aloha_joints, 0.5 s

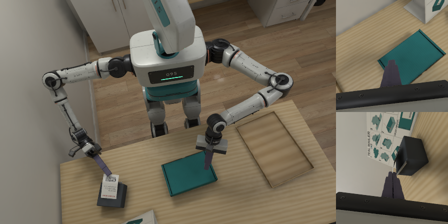R joints 44 91 -91 101 50 41 -69, 480 -382 109, 83 54 -14, -12 -8 -99, 0. L joints 98 39 -100 113 -112 67 60, 527 98 150, 47 -17 -87, -34 -94 0, 0. Torso joints 349. Base. Camera 709 -34 1174, -43 -1 -90, 14 99 -7
[1.716, 0.685, -1.740, 1.975, -1.947, 1.161, 1.050, 0.00, 0.773, 1.591, -1.580, 1.758, 0.872, 0.711, -1.210, 0.00, 0.349, 0.000, 0.000, 0.000]

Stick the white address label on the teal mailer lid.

[1.716, 0.686, -1.740, 1.976, -1.947, 1.161, 1.050, 0.00, 0.796, 1.611, -1.525, 1.970, 0.942, 0.638, -1.321, 0.00, 0.349, 0.000, 0.000, 0.000]
